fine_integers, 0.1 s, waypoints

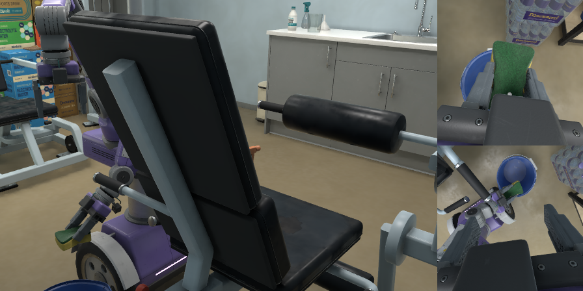R 247 -473 948, 1 0 -100, -40 -92 0, 94. L 160 -427 533, -16 -72 -67, -99 15 8, 45. Camera 1269 -1045 1257, -61 71 -34, 76 66 2
24717,-47281,94782,-30743,6386,-79,9400,15963,-42680,53295,15948,-17891,6195,4489

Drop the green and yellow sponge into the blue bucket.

24682,-47249,94725,-30788,6322,-66,9400,14846,-44720,51895,15853,-17929,6274,4205
